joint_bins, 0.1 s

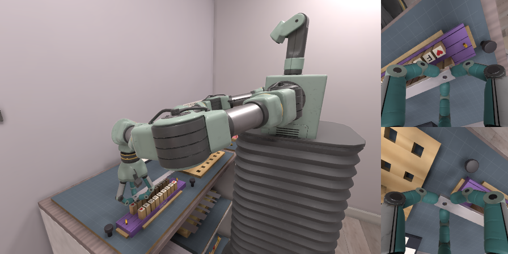R joints 78 -14 -90 74 -137 109 147, 428 172 89, 0 0 -100, 8 100 0, 22, tips 0 -20 132, 17 9 132, -16 9 132. L joints 81 70 -92 98 -124 95 85, 449 447 91, 0 1 -100, 7 100 1, 22, tips 0 20 132, 16 -9 132, -17 -9 132. Torso joints 383. Base. Camera 37 800 492, 46 -84 -28, -88 -47 -2

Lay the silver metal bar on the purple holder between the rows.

128 130 128 131 128 128 129 14 128 128 128 128 128 128 128 128 128 129 127 128 130 127 129 130 14 128 128 128 128 128 128 128 128 128 128 128 141 128
